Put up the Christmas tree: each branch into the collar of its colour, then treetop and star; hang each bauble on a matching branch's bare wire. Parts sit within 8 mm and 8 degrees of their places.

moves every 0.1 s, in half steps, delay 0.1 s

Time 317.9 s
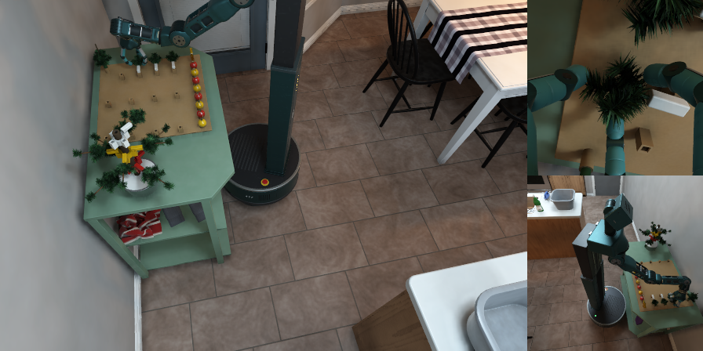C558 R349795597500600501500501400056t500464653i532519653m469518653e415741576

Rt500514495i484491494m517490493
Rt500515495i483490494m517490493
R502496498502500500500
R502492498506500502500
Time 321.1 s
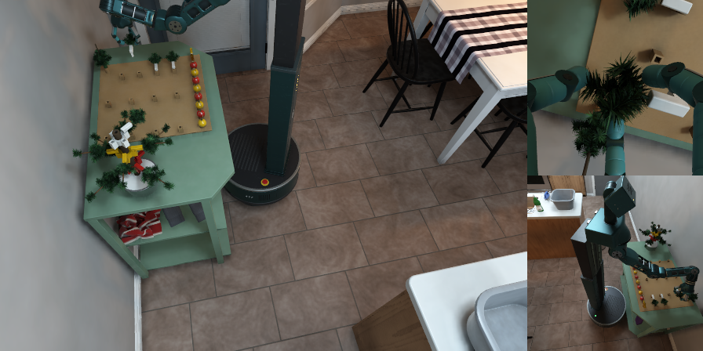C558 R349763596498600507500507400053t500466652i531518652m470517652e415723574

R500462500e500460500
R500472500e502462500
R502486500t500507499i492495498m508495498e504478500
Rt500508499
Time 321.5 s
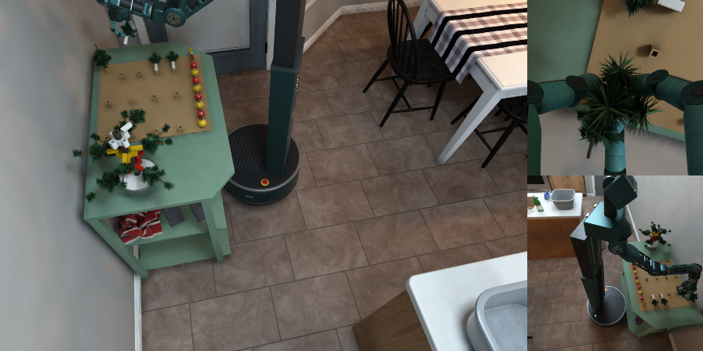C558 R349756596498600507500507400025t500477649i518510648m484509647e415714574

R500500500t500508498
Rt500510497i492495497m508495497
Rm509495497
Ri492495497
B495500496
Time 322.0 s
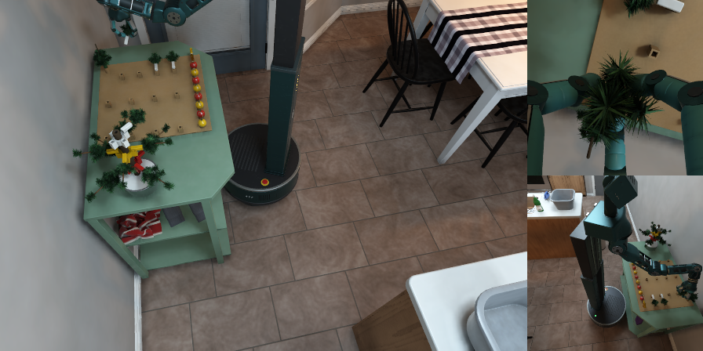C558 R350756596498600507500507400023t500478651i517510649m484509649e415713574

B484500488
B470501477
R510494502 B458501467
B449502461
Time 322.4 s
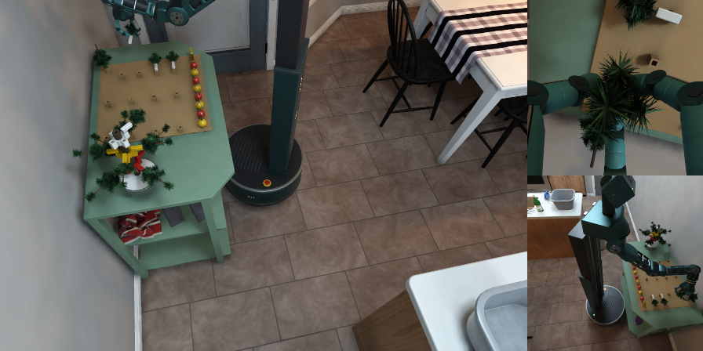C558 R356757600499600507496507400023t500478651i517510650m484509650e422713576

B442502457
R502498500t500510496i493494497m508494496 B438503454
Ri493494497m508494496 B438503453
Ri493494496m508494495 B441502456
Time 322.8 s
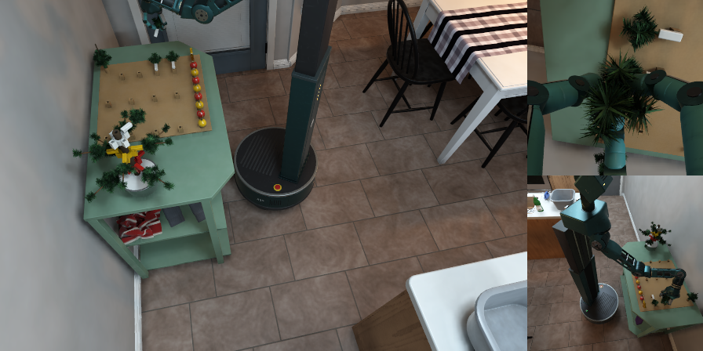C558 R386756612499600507483507402023t500478651i517510650m484509650e447713579

Ri493494496m508494496 B447502462
Ri493494496m508494496 B456502466
Ri493494496m508493495 B467501474
Ri493494496m508493495 B480501486
